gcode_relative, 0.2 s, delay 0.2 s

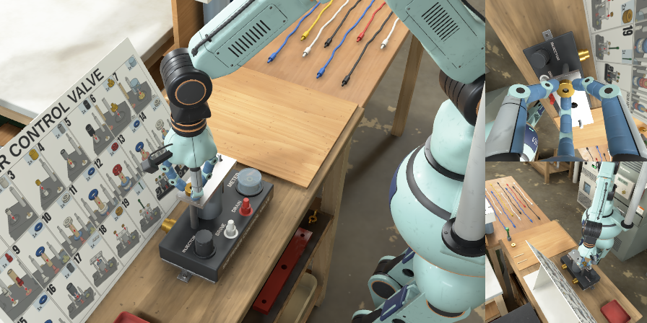R 404 335 163, 0 0 -100, 65 -76 0, 21, tips 0 -20 146, 17 8 146, -14 8 146. Base. Camera -49 1047 1067, 31 -63 -71, -89 -45 1

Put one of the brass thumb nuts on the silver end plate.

G91 G1 X-0.5 Y0.5 Z-0.1 A0.0 B0.0 C-22.4 S6.2
